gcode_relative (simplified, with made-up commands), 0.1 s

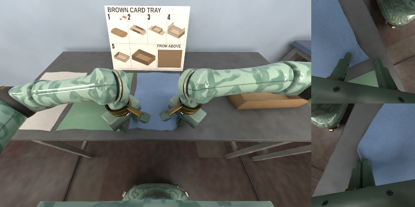R 417 -98 13, 0 1 -100, 73 69 1, 2. L 406 103 20, 0 0 -100, -75 67 0, 49. Base. Head 0 54. Camera 236 0 399, 58 0 -81, 0 -100 0

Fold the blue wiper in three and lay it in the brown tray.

T1 G91 G1 X0.0 Y0.0 Z0.0 A0.0 B0.0 C0.0 S0.0
T2 G91 G1 X0.7 Y0.5 Z0.6 A0.0 B-0.1 C3.1 S49.2
